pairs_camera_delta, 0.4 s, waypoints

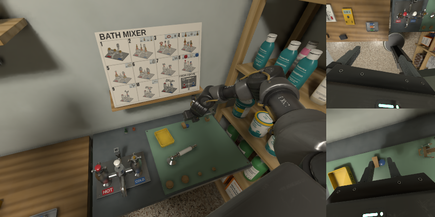R 157 66 936, -13 37 92, 95 -21 22, 37. L -401 96 234, 0 73 69, 100 -5 5, 110. Base. Head -27 43. Camera 761, 0 -73 -69

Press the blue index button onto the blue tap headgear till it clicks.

R: position x=+0 y=-1 z=-1 grip=-37 | L: position x=+0 y=+0 z=+0 | base forward=+0 left=+0 turn_left=+0.0 | head pan=+0.1 tilt=+0.0
